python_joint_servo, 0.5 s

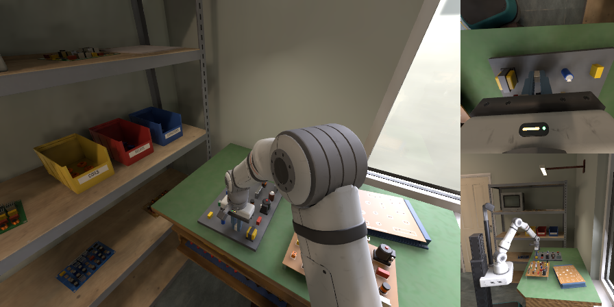R joints -36 30 108 0 42 48, 473 295 32, 0 0 -100, 21 98 0, 11. Torso joints 407. Base. Camera 9 177 659, 81 25 -54, 30 -96 0
arm.servo_j([-0.620, 0.523, 1.884, 0.001, 0.738, 0.830])
arm.gripper.move(0.011)
torso.move(0.407)
base.move(0.000, 0.000, 0.000)

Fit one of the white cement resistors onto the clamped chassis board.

arm.servo_j([-0.572, 0.428, 1.868, 0.000, 0.850, 0.730])
arm.gripper.move(0.000)
